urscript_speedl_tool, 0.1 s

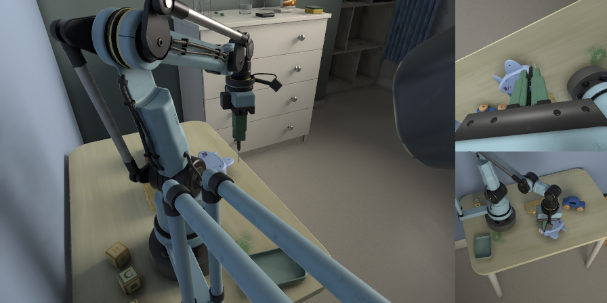R 26 368 650, -1 100 -7, 23 -6 -97, 9. Camera 526, -1 54 84, 100 1 0

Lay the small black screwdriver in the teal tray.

speedl(in_tool([0.155, 0.170, 0.043, -0.17, -0.06, 1.93]), a=5)
rq_move(243)
